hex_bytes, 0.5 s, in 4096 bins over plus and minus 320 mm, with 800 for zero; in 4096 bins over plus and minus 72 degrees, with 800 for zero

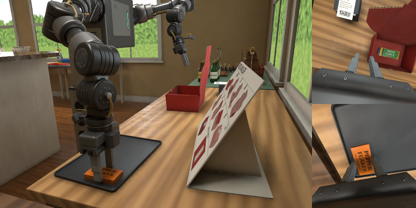R -145 324 538, 0 100 0, 36 0 93, 46. L 179 137 1406, 32 94 -11, -32 0 -95, 30. Base. Camera 1146, -1 26 96, 100 3 0

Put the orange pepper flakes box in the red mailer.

7F090C70E80B8017E4AC8800800800800800800B9F800800800
